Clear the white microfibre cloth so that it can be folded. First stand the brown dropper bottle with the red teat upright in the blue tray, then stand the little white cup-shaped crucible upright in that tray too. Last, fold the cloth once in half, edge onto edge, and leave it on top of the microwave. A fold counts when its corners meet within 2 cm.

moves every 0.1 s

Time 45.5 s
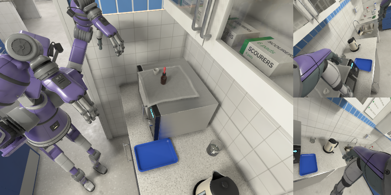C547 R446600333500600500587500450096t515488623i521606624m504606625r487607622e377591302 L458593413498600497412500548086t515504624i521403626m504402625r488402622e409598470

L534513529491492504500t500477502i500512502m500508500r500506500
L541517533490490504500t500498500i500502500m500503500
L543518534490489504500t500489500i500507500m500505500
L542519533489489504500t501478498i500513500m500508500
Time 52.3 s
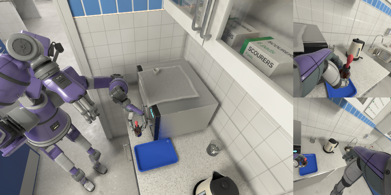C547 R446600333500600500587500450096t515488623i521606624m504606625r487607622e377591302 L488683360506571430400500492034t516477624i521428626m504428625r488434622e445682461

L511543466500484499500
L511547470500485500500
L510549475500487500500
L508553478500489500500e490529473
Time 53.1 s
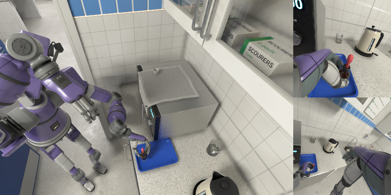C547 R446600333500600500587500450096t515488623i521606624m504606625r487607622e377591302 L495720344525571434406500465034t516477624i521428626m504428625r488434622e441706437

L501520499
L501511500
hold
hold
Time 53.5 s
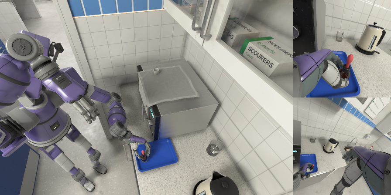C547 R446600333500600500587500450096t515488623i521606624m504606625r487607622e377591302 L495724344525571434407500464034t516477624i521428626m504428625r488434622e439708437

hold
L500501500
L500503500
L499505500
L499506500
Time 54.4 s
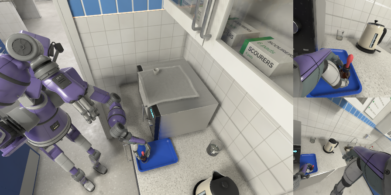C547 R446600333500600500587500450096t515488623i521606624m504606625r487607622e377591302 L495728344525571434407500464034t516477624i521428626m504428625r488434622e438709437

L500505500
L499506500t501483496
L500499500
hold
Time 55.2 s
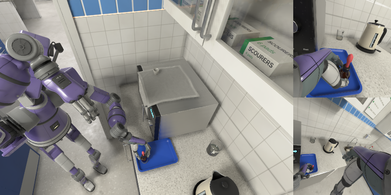C547 R446600333500600500587500450096t515488623i521606624m504606625r487607622e377591302 L495729344525571434407500464034t516477624i521428626m504428625r488434622e437709437

Lt500489498i499511498m500502500
L499500500t500497500i500503500m500501500
Lt500501500i500499500m500499500r500499500
Lt500501500i500499500m500499500r500498500
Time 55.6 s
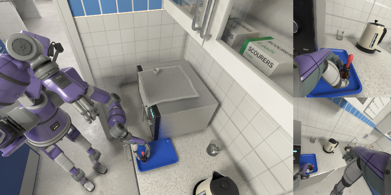C547 R446600333500600500587500450096t515488623i521606624m504606625r487607622e377591302 L495728344525571434407500464037t516479624i521426626m504427625r488434622e437709437

L500501500t500502500i500498500m500498500r500497500
Lt500502500i500498500m500497500r500497500
Lt500506500i500494500m500493500r500492500
Lt500510500i500491499m500490500r500487500
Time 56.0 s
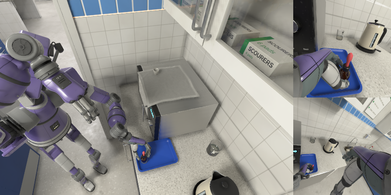C547 R446600333500600500587500450096t515488623i521606624m504606625r487607622e377591302 L495729344525571434407500464045t516482624i521422626m504422625r488428622e437709437

Lm500493500r500487500
Li500496500r500491500
Li500499500
hold
L500499501
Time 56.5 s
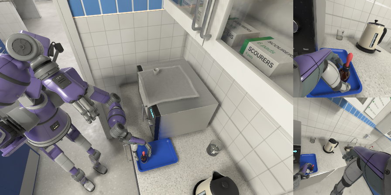C547 R446600333500600500587500450096t515488623i521606624m504606625r487607622e377591302 L495729344525571434407500464058t516490624i521416625m504417625r488416622e437709437

L498494504
L497488508
L496484511
L496480513
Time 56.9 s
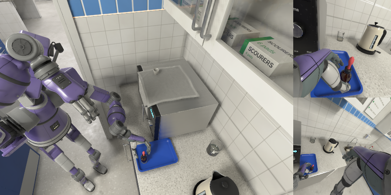C547 R446600333500600500587500450096t515488623i521606624m504606625r487607622e377591302 L494725346525571434407500464058t516490624i521416625m504417625r488416622e438708440

L495473515
L494469516e507486515
L495472513e507487512
L497481509e505491507
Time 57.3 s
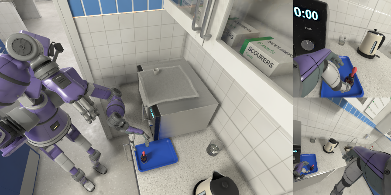C547 R446600333500600500587500450096t515488623i521606624m504606625r487607622e377591302 L492713353526571434407501464058t516490624i521416625m504417625r488416622e440703445

L498491504t499500500
hold
hold
L500498500m500499500
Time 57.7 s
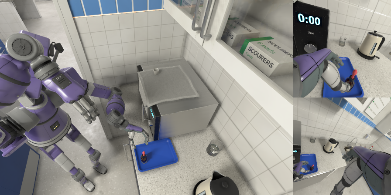C547 R446600333500600500587500450096t515488623i521606624m504606625r487607622e377591302 L491711354525571434407500464058t515490624i521416625m504417625r488416622e440702446

L499490501500502500500t500506500i500494500m500494500r500494500
L497479503501503500500t500507500i500493500m500493500r500493500
L496465506503505500500
L495455508504507501500e518476504
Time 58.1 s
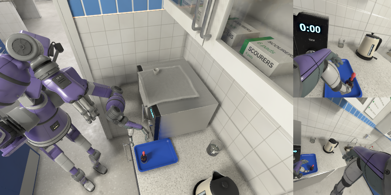C547 R446600333500600500587500450096t515488623i521606624m504606625r487607622e377591302 L490702355523572435405501468070t515496624i521410625m504411625r488410622e443699447

L495449510504508501500e520471504
L495446512505508501500e519469502
L496447513506508501500e518469499
L499448514506507500500e517469498
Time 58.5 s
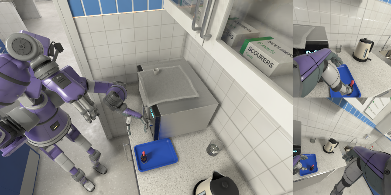C547 R446600333500600500587500450096t515488623i521606624m504606625r487607622e377591302 L488680360515577438402502479072t515497624i521410625m504410625r488409622e451686448

L501448517507507500500e516468498
L503448520508507500500e514465499
L506451523509507501500e510457508
L511456526510506501500e505453515
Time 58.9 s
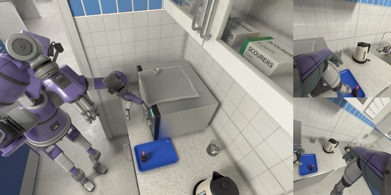C547 R446600333500600500587500450096t515488623i521606624m504606625r487607622e377591302 L489659368508584446401503490072t515497624i521410625m504410625r488409622e457671448

L517463532511504500500e500459517
L522470537512503500500e497466516
L523477541511502500500e494476516
L523480545510501500500e493483515
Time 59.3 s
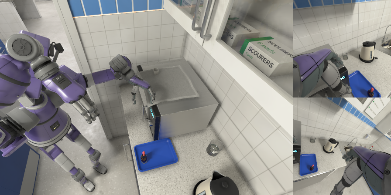C547 R446600333500600500587500450096t515488623i521606624m504606625r487607622e377591302 L497646384505591460400504495072t515497624i521410625m504410625r488409622e456656455

L520484548509501500500e491488516
L518487549508502500500
L516488551506502500500
L514491550505502500500
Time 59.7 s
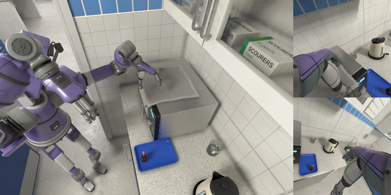C547 R446600333500600500587500450096t515488623i521606624m504606625r487607622e377591302 L504640405504595470400503498072t515497624i521410625m504410625r488409622e452652462

L511491551504502500500
L510491553504502500500
L509493552503502501500
L508494552502502501500
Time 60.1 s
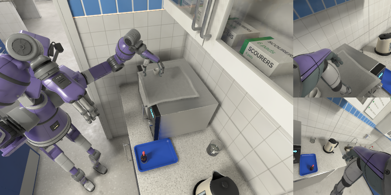C547 R446600333500600500587500450096t515488623i521606624m504606625r487607622e377591302 L509637427502597475400503502072t515497624i521410625m504410625r488409622e446649469

L508495553502502501500
L508496554502502501500
L508498553502502500500
L507500552502502500500
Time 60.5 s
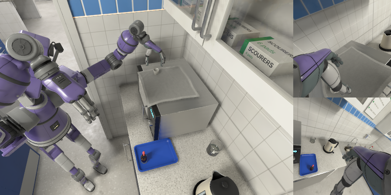C547 R446600333500600500587500450096t515488623i521606624m504606625r487607622e377591302 L512635450500597477400501505072t515497624i521410625m504410625r488409622e443647472

L507505549502502500500
L506510540502502501500
L504514526
L502515513501501500500
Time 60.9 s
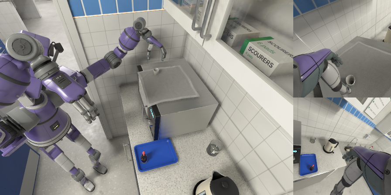C547 R446600333500600500587500450096t515488623i521606624m504606625r487607622e377591302 L514639467498598478400500508072t515497624i521410625m504410625r488409622e442646473

L501510504
hold
hold
hold
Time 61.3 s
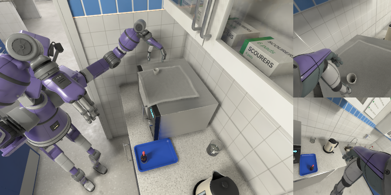C547 R446600333500600500587500450096t515488623i521606624m504606625r487607622e377591302 L514641468498598479400500509072t515497624i521410625m504410625r488409622e440647475

L500509498t500495500i500505500m500505500r500505500
L501518496
L501525494t500495500i500505500m500505500
L500528492500500500500t500496500i500505500m500505500r500505500
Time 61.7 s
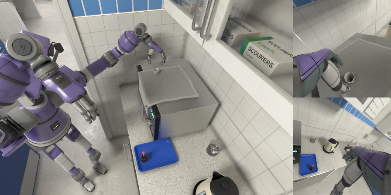C547 R446600333500600500587500450096t515488623i521606624m504606625r487607622e377591302 L515648466498598479400500509063t515492624i521414625m504415625r488414622e435648479

L499527493t500496500i500505500m500505500r500505500
L500522495t500496500i500505500m500505500r500505500e482495512
L500517496t500496500i500505500m500505500r500505500
L500514496500500500500t500496500i500505500m500505500r500505500
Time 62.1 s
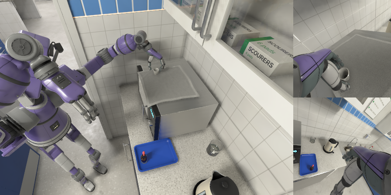C547 R446600333500600500587500450096t515488623i521606624m504606625r487607622e377591302 L514657464498598479400500509052t515488624i521420625m504420625r488420622e427646485

L500508498t500496500i500505500m500505500r500505500
L500503499t500496500i500505500m500504500r500505500
Lt500496500i500505500m500504500r500505500
Lt500496500i500505500m500504500r500505500
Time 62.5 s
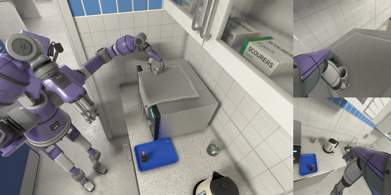C547 R446600333500600500587500450096t515488623i521606624m504606625r487607622e377591302 L514660463498598480400500508042t515483624i521427625m504426625r488426622e425645485

Lt500496500i500505500m500504500r500505500
Lt500495500i500505500m500504500r500505500
Lt500495500i500505500m500504500r500506500
Lt500495500i500505500m500504500r500506500
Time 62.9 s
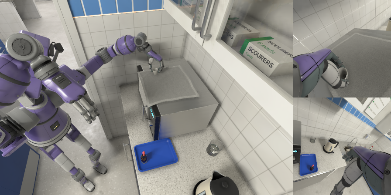C547 R446600333500600500587500450096t515488623i521606624m504606625r487607622e377591302 L514660463498598480400500508032t515478625i521432625m504431625r488432622e425645485

Lt500500499i500501500m500504500r500506500
Lt500496499i500502499m500500499r500503500
Lt501490498i500505498m500501499
Lt501484497i500507498m500502499
